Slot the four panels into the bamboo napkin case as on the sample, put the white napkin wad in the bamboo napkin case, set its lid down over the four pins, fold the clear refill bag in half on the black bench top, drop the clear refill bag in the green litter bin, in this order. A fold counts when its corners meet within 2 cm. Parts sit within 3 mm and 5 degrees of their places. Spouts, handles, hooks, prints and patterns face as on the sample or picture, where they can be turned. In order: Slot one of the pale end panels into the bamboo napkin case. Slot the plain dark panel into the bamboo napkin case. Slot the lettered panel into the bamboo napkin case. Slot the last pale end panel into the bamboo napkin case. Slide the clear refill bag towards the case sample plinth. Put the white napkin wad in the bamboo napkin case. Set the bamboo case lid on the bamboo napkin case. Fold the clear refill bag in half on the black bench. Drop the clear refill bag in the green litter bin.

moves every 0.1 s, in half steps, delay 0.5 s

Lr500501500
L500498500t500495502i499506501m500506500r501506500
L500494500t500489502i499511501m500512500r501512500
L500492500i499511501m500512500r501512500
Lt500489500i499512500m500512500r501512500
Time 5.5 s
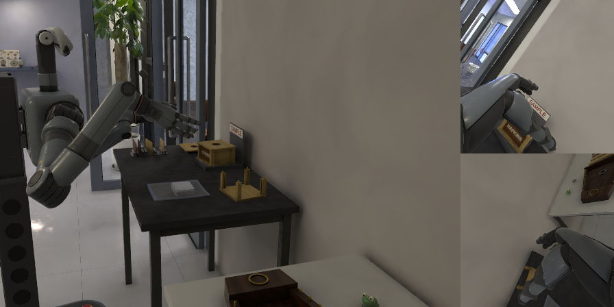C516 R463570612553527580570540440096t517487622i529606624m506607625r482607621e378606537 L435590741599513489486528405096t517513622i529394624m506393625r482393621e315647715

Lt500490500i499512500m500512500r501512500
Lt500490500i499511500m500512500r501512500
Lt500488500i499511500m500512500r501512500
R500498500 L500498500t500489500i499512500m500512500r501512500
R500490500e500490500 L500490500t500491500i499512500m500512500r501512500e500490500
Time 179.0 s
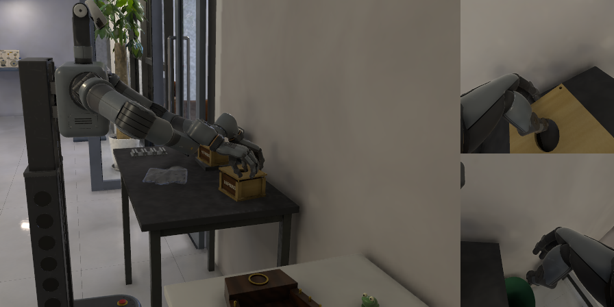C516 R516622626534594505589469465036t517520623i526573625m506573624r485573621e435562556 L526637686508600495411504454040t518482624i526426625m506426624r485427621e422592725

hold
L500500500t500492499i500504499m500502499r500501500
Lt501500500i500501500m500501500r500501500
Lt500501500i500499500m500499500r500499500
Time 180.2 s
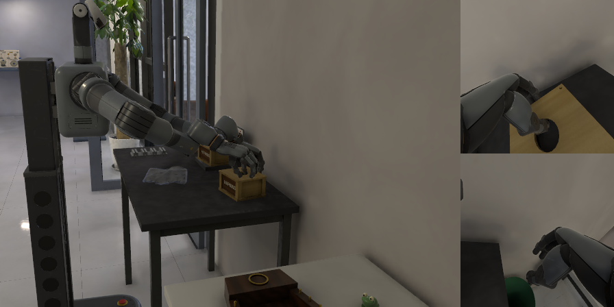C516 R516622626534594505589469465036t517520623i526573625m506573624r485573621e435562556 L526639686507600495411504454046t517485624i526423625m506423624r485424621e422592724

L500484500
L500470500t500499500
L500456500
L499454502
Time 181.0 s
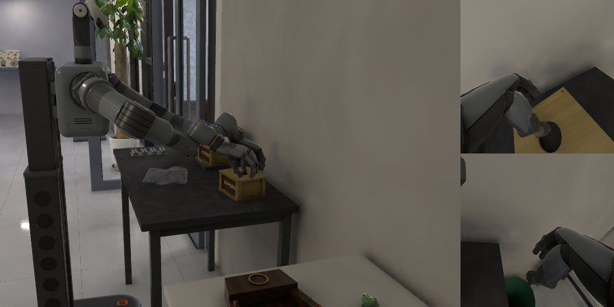C516 R516622626534594505589469465036t517520623i526573625m506573624r485573621e435562556 L526633685508600494411504454058t517490624i527416625m506416624r484416621e423591725

hold
hold
B496500500
B483500500
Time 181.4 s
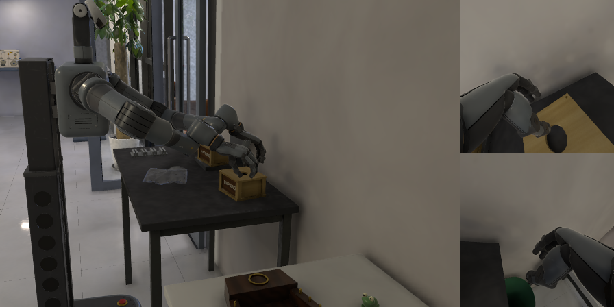C516 R516622626535594505589469465036t517520623i526573625m506573624r485573621e435562556 L526627686508600495411504454057t517490624i527416625m506416624r484416621e423590726

B467500500
B457500500
B456500501
B463500501
B478500501
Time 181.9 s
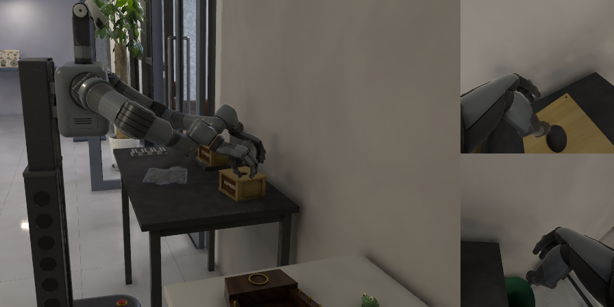C516 R515623626534594505589470465036t517520623i526573625m506573624r485573621e432562555 L524628685507600494411504455057t517490624i527416625m506416624r484416621e421590725

hold
hold
hold
hold
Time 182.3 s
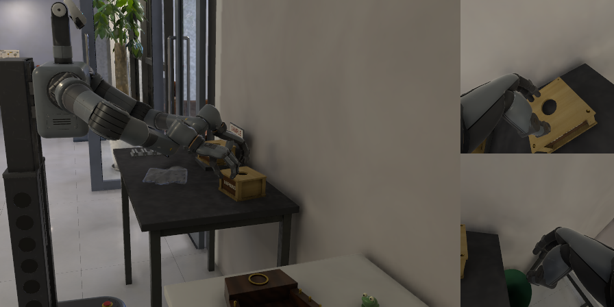C516 R497621621535594505588469465036t517520623i526573625m506573624r485573621e418562551 L506626680508600495411505455057t517490624i527416625m506416624r484416621e407590722

hold
hold
hold
hold
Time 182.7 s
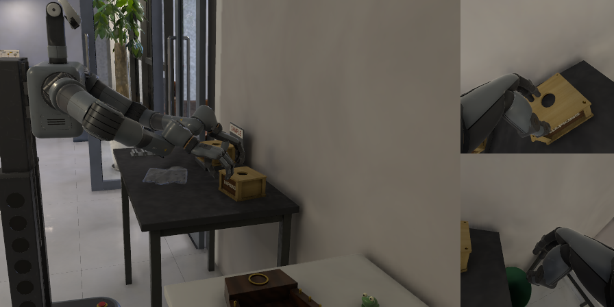C516 R496623622534594505589470465036t517520623i526573625m506573624r485573621e413563550 L505628681507600494411504454057t517490624i527416625m506416624r484416621e402590721

hold
hold
Rt504502501i500504501m500501500
Rt527515499i502523499m500514503r500505501
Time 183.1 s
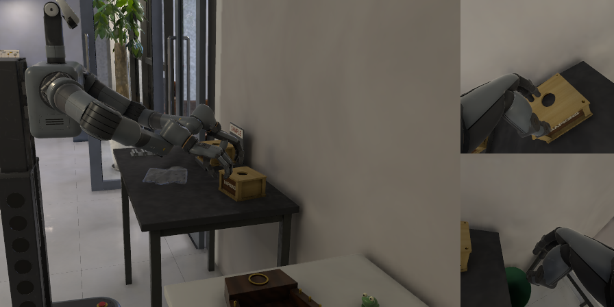C516 R494622621535594505589469465036t517520623i526573625m506573624r485573621e413562550 L504627680508600495411504454057t517490624i527416625m506416624r484416621e402590720

Rt547536487i505545491m500539502r498525501
Rt548554470i506555480m500558492r496545494
Rt523563457i505543478m500559479r494557481
Rt494553461m500537481r495545477
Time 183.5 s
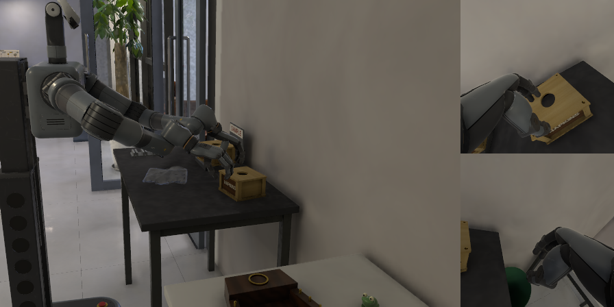C516 R495622621535594505589469465036t517520623i526573625m506573624r485573621e413562550 L504627680508600495411504454057t517490624i527416625m506416624r484416621e402590720

Ri501509492
Rt492511491i501507493m500509491r499511490
Rt494504498i501505494m500507493
R496500505500496500500m500506494 L497494501500502500500t500495500i500505500m500505500r500505500
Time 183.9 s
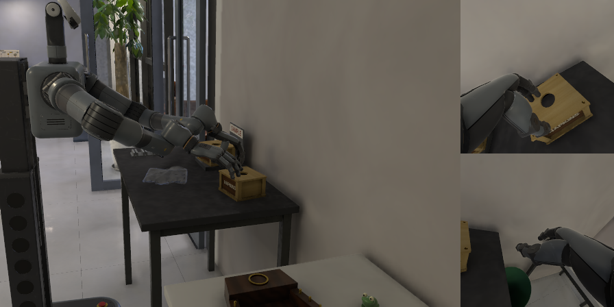C516 R495622621534594505589469465045t571561606i531623613m506620624r482607620e413562550 L504627680507600495411504454057t517490624i527416625m506416624r484416621e402590720

R488498511499490502500r500501498 L494482504500504500500t500490500i499511500m500511500r501511500
R481498519497484503500t499500500i500501499r500502498 L486480514500510500500t500489500i499511500m500512500r501512500
R477498524497480503500 L476486525500520500500t500498500i500503500m500503500r501506500e484506556
R470500530497474503500t499500500r500501498 L466492537502530501500t500496499i500503499m500501500r500505500e474510573
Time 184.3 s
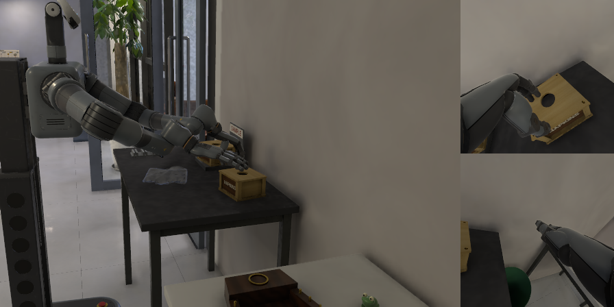C516 R495622621534594505589469465028t562602574i533641598m506650604r478644598e413562550 L504627680508600495411504454057t517490624i527416625m506416624r484416621e402590720

R464500536495468502500r500502498 L457496542502536501500t499500499i500504499m500502500e464514576
R460500541495466502500 L455496543500536500500t500496500i500504500m500504500
R460502541496464505500r500501498 L455498543499536502500t500499500i500500501m500501500
R460504541496464505500r500502498 L457500544501538503500t500493499i500502500m500501500
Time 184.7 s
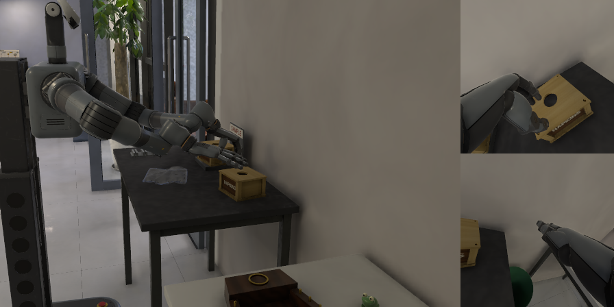C516 R491622624532594508592470475029t558603574i533643596m506653601r478644597e412561549 L501624683507600494408505462038t517481624i526426625m506427624r485427621e400591727

R460506541494464504500 L457500544502538501500t499500500i500501500
R460508541494464504500r500501498 L457502544502538501500t500495499i500504499m500502499
R459508543495464502500r500502498 L457504544502538501500t500501501i500501500m500501500
R459510543495464502500 L457504544502536501500t501496500i500502500m500501500
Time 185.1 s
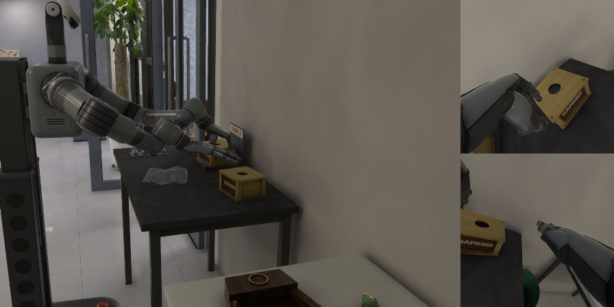C516 R484622632528595511596472497028t558603574i533643596m506653601r478645597e411559548 L493623691506600494401505485034t517479623i526429625m506429624r485430621e393593740

R460510541494464504500r500501498 L457506544499536502500t500501501i500499501
R462512542494464504500r500502498e512498508 L457508542499538502500t500501500i500499500
R461514544495464502500e515500512 L457508544502538501500
R459516543493464502500r500501498e518500515 L457510544502536501500
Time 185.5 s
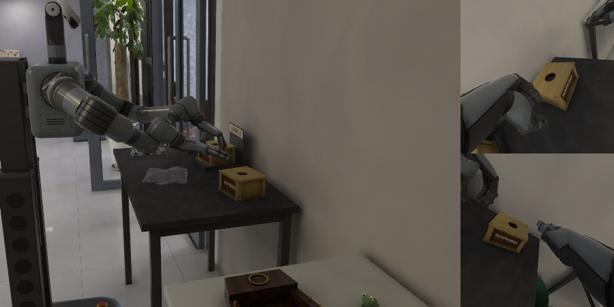C516 R474624642521597514593475528028t558603574i533643596m506653601r478643599e410558547 L482624702504600494402505517028t517475623i526431624m506430624r485430621e381593756

R460518541493464502500r500502498 L457510544500536500500
R460518541495464502500 L457514544500538500500
R459520543495464502500r500501498 L457512544502538501500
R459522543493464502500r500502498 L457514544502538501500
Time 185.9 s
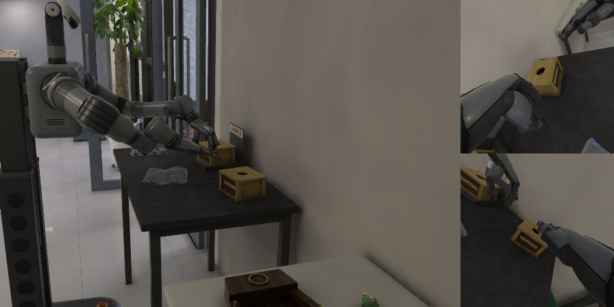C516 R466626650516598515584479550028t558603574i533643596m506653601r478644598e411558548 L473625710503600494409505541029t517476624i526431625m506430624r485430621e374590765

R461522544493464502500 L457516544502538501500
R461524544494466500500r500501498 L455518543502538501500
R459526543494466500500r500502498 L455518543502538501500
R457528542493464502500 L455520543500538500500
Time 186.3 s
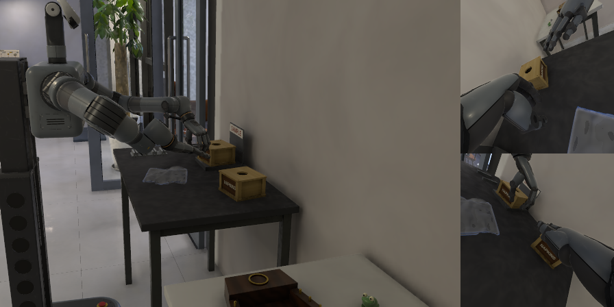C516 R457630659511599513567483572028t558603574i533643596m506653601r478644597e415559551 L464628719502600495424505565030t517476623i526430625m506430624r485430621e365585772

R459528543493464502500r500501498 L457520544500538500500
R462530542494464500500r500502498 L457522544502538501500
R460530541494464500500e536492553 L457524544502536501500
R463530538494468500500r500502497e535490557 L461522539503534499500
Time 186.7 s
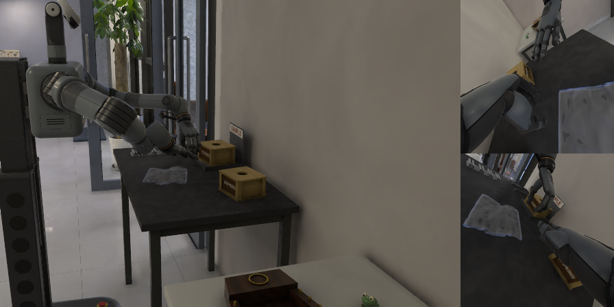C516 R448636669507599511545487588028t558603574i533643596m506653601r478643599e421561557 L454631729501600496445503584030t517476623i526430625m506430624r485430621e358581777

R469526534496474501500e529490551 L467520533503530499500
R474520527496478499500r500502498 L471516528500524500500
R479518522498482499500r500502497 L477514524500520500500
R484512515498488499500 L484508515502514501500
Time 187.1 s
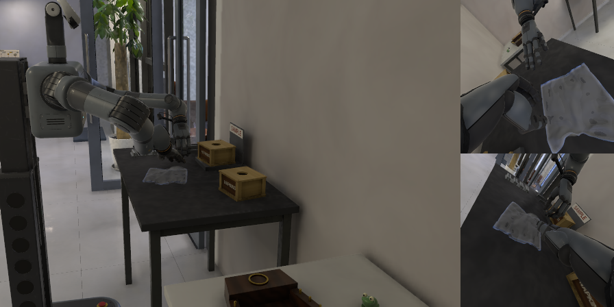C516 R438643679504600506516493599028t558603574i533643596m506653601r478644598e431560570 L443637739500600497474503596030t517476623i526430625m506430624r485430621e354579779

R494504506498494499500
hold
Rr500502497 L501500498
hold
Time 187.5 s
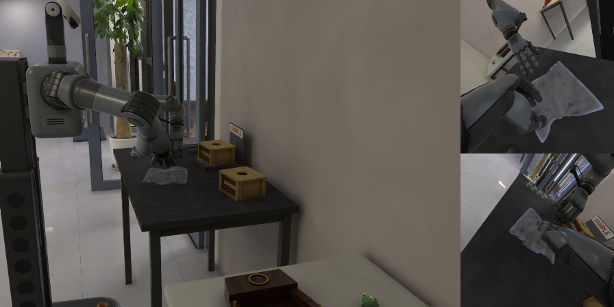C516 R432648685504600504500496600028t558603574i533643596m506653601r478643599e435559578 L437640745501600498491502600030t517476623i526430625m506430624r485430621e352579779

hold
L500512500498500499500
L498528499496498501500
L497542501496498501500e502514494
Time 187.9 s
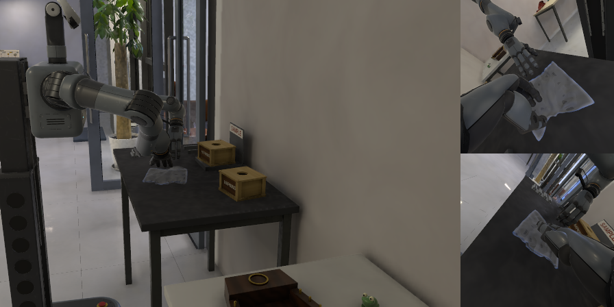C516 R431649686504600503495497600028t558603574i533643596m506653601r478642600e436558582 L436641747500600498496502600030t517476623i526430625m506430624r485430621e352579779

L497550501496500499500e505516493
L498548499
L498540499
L500530500500498500500
